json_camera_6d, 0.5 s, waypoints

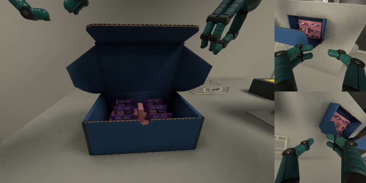R 199 -119 275, -34 83 44, -81 -2 -59, 34, tips 0 -27 145, 12 24 146, -12 24 146. L -139 -136 194, 24 84 48, -96 27 0, 35, tips 0 27 130, 12 -25 131, -12 -26 130. Base. Head 0 22. Camera 1068, 0 -93 -37
{"right": {"position": [0.199, -0.119, 0.275], "rotation": [0.484, 0.554, -0.677, -0.806, -0.019, -0.591], "gripper": 0.034, "thumb": [0.000, -0.027, 0.145], "index": [0.012, 0.024, 0.146], "middle": [-0.012, 0.024, 0.146]}, "left": {"position": [-0.139, -0.136, 0.194], "rotation": [0.132, 0.465, -0.875, -0.963, 0.270, -0.002], "gripper": 0.035, "thumb": [0.000, 0.027, 0.130], "index": [0.012, -0.025, 0.131], "middle": [-0.012, -0.026, 0.130]}, "base": [0.000, 0.000, 0.000], "head": [0.000, 0.383]}

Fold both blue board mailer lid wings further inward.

{"right": {"position": [0.175, -0.102, 0.223], "rotation": [0.586, 0.667, -0.459, -0.643, 0.039, -0.765], "gripper": 0.036, "thumb": [0.000, -0.027, 0.145], "index": [0.012, 0.025, 0.146], "middle": [-0.012, 0.025, 0.146]}, "left": {"position": [-0.145, -0.102, 0.201], "rotation": [-0.365, 0.674, -0.643, -0.822, 0.091, 0.562], "gripper": 0.035, "thumb": [0.000, 0.027, 0.130], "index": [0.012, -0.025, 0.131], "middle": [-0.012, -0.026, 0.130]}, "base": [0.000, 0.000, 0.000], "head": [0.000, 0.383]}
